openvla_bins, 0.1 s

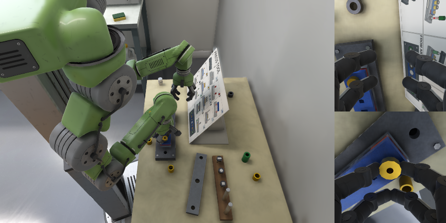R -24 112 1005, -7 55 83, -62 63 -47, 18, tips 18 -17 146, 18 17 146, -18 6 143, -18 -5 143. L 78 -77 1069, 5 64 77, 98 10 -14, 33, tips 19 25 147, 18 -24 146, -18 -24 147, -18 24 146. Base. Camera 927, -5 -64 -77

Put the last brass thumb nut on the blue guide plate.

130 127 129 130 150 155 6 128 128 128 128 128 128 128 128 128 128 128 128 128 128 128 128 128 128 67 128 128 128 128 128 128 128 128 128 128 128 128 128 128 128
